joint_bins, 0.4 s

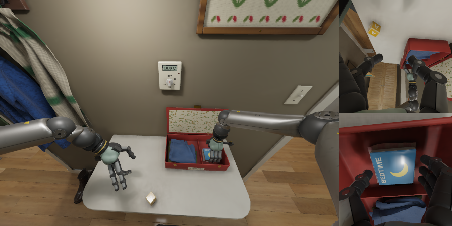R joints 91 36 -119 86 -62 3 -40, 557 -252 45, -1 0 -100, -100 0 1, 93, tips 0 -56 145, 23 54 147, 0 54 147, -23 54 146. L joints 111 76 -124 129 -48 16 -36, 392 203 193, 0 -57 -82, 100 0 0, 49, tips 0 34 145, 23 -103 129, 0 -32 147, -23 -102 129. Torso joints 786. Base. Camera 141 5 723, 77 4 -64, 5 -100 0

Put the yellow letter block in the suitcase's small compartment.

142 136 135 144 114 130 135 182 128 130 128 128 128 128 128 127 128 128 127 128 128 128 128 128 128 128 128 100 128 128 128 128 128 128 128 128 128 128 128 128 128 128 128 128
